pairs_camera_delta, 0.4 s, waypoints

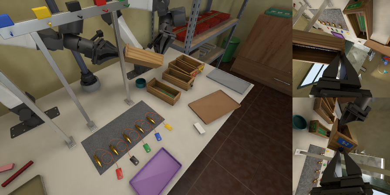R -108 -186 556, 94 27 18, 33 -71 -62, 12. L 59 -178 625, -7 98 -18, 93 13 34, 7. Camera 1301, -2 -67 -74

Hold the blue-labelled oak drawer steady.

R: position x=-2 y=-1 z=-3 rotation rx=+0.2 ry=+0.4 rz=-0.2 grip=+14 | L: position x=-2 y=+0 z=+0 rotation rx=+0.1 ry=-0.3 rz=+0.3 grip=-7
